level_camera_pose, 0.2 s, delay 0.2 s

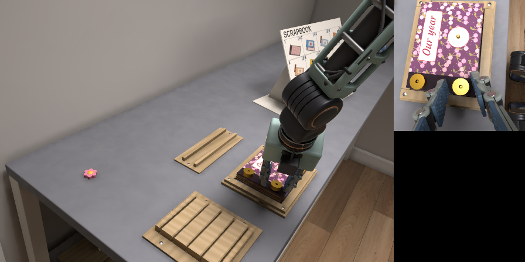R 229 460 567, 12 90 42, 96 0 -28, 37. Camera 519, 6 53 85, 99 -11 0
R557615392512590542596500472037

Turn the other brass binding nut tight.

R557615392509591541598500479038
